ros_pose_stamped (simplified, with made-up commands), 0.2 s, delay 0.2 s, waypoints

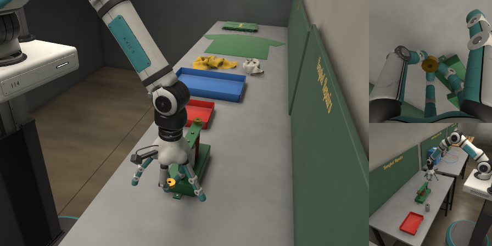R 633 -17 122, 0 0 -100, -12 99 0, 25, tips 0 -22 146, 89 -29 145, 12 16 146, -12 16 146, -98 -31 142. Base. Camera 909 -592 676, -33 80 -50, 92 40 3
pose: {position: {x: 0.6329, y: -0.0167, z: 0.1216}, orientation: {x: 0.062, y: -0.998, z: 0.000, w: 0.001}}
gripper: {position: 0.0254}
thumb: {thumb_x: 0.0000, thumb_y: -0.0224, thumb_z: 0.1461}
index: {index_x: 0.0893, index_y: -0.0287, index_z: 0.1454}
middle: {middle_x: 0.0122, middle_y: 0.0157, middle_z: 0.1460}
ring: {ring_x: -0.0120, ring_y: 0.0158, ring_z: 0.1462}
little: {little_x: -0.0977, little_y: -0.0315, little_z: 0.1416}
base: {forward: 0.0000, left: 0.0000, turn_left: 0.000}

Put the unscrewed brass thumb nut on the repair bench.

pose: {position: {x: 0.6369, y: -0.0258, z: 0.0416}, orientation: {x: -0.268, y: -0.963, z: 0.003, w: 0.002}}
gripper: {position: 0.0105}
thumb: {thumb_x: 0.0000, thumb_y: -0.0096, thumb_z: 0.1397}
index: {index_x: 0.0892, index_y: -0.0286, index_z: 0.1454}
middle: {middle_x: 0.0061, middle_y: 0.0061, middle_z: 0.1405}
ring: {ring_x: -0.0050, ring_y: 0.0063, ring_z: 0.1409}
little: {little_x: -0.1003, little_y: -0.0322, little_z: 0.1392}
base: {forward: -0.0006, left: -0.0008, turn_left: 0.000}
